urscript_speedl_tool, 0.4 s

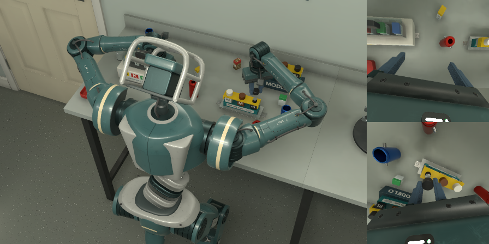R 221 1441 1345, 0 100 0, -97 0 -22, 26. L -135 1394 1428, 17 95 25, 82 0 -57, 110. Base. Camera 2424, -4 77 64, 100 5 0

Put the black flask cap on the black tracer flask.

speedl(in_tool([0.004, 0.000, 0.008, -0.01, -0.01, -0.25]), a=5) # right
rq_move(205) # right
speedl(in_tool([0.000, 0.000, 0.000, 0.00, 0.00, 0.00]), a=5) # left
rq_move(0) # left
set_base([0.000, 0.000, 0.000])
